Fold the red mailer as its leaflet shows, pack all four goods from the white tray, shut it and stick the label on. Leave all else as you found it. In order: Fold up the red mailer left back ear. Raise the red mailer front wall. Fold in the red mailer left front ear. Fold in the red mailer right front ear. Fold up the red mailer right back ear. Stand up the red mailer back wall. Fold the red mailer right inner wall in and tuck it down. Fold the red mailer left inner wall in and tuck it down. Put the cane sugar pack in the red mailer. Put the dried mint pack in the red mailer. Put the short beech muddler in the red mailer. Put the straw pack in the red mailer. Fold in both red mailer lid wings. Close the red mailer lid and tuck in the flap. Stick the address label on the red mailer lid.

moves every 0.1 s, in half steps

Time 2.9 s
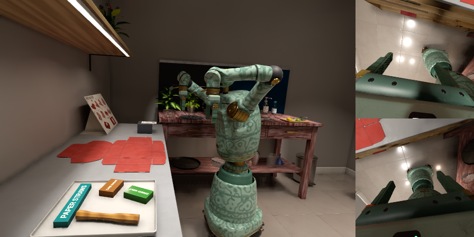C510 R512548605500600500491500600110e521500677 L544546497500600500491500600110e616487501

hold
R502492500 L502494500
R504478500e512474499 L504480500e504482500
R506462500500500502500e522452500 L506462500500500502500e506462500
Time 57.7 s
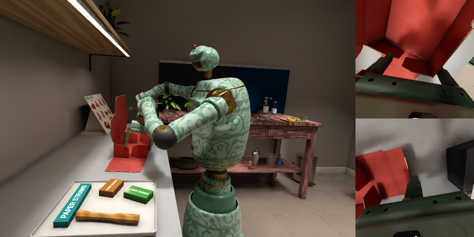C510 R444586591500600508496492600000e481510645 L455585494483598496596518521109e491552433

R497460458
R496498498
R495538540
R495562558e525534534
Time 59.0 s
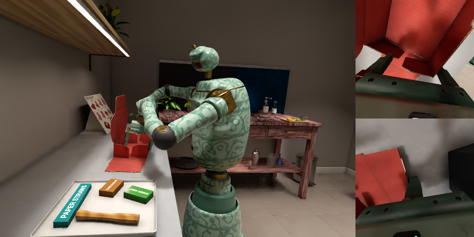C510 R444597597500600507496493600000e483516648 L455585494483598496596518521109e491552433

R501498488 L498522500501500488497
R500476480 L496522498
R498450476500500500514 L496522498503502486494
R498430472 L498522498503502486500
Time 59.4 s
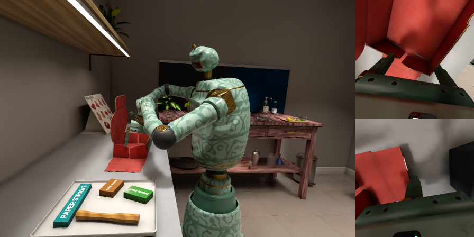C510 R444592594500600507496493600001e482514647 L453585494483598496596518521102e490552433

R498420472500500498527 L502522500
R498424470500500498500
R499428464500500500512
R497436458
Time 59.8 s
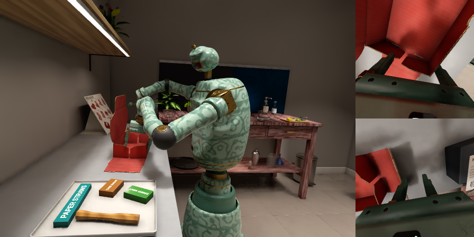C510 R444576587500600507496493600039e481505644 L453585493483598496596517521103e490552433

R494446449500500502512
R480460446499500512500
R468474443498500524511
R475488440492500531500
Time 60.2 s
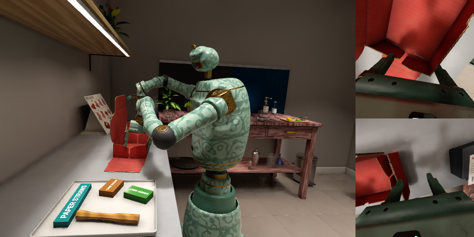C510 R441566576491599507497493600062e477499637 L453585494483598496596517521102e490552433

R489498437487498533508
R497510442482496531500
R496518450478494528507
R495524456474492526500
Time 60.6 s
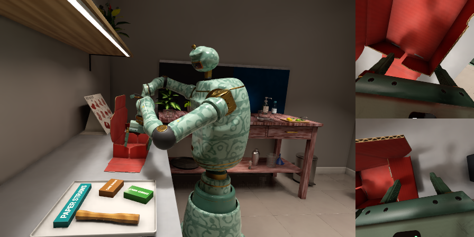C510 R440567565471596497496502600076e476501636 L453585494483598496596517521102e490552433

R495528459474490522503
R495534461474488520500
R497540464475486518500
R509544467475486512500
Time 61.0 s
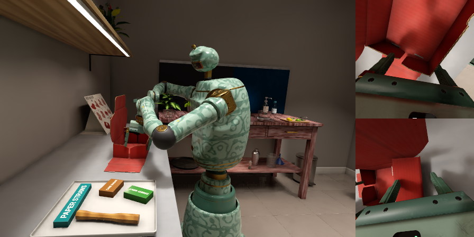C510 R440574556455585474485522596079e476512640 L453585494483599496596517521102e490552433

R519540467480488504496
R514528469492494501500
R502518472504500500487
R496518480516508499500
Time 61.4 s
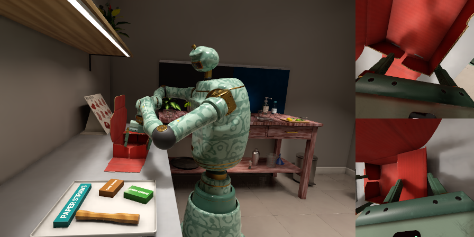C510 R443579550454582465481529594064e475518639 L453585494483598496596517521102e490552433

R493526485524514498500
R491536491528516498500
R490542497530516498495e462488427
R492542503526514500500e471492438
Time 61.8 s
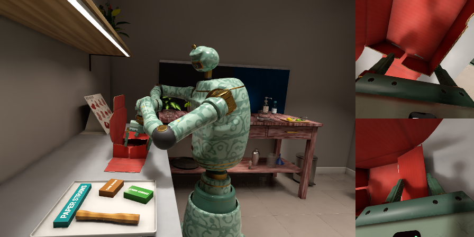C510 R442584548451586487492510599058e467515625 L453585494483598496596518520102e490552433

R492544505522510500493
R495540514514506497500
R495532516506502498488
R497522518
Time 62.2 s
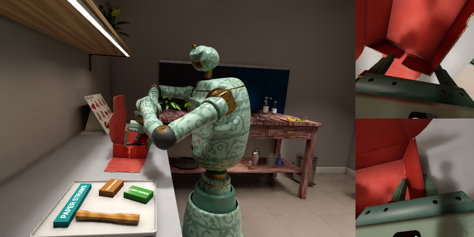C510 R441592550450587498496500600040e464517619 L453585494483598496596518520102e491552433

R497512518500500498488
R497504516
R497498514502500500488
R497494512
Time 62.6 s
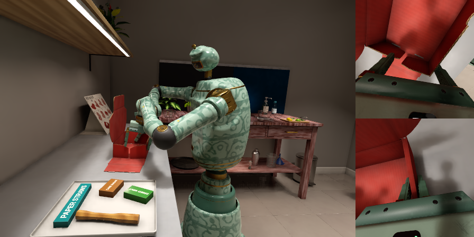C510 R441593553451587498496500600017e465518622 L453585494483598496596517520102e491552433

R497494508
hold
hold
hold
R498500504500500500483
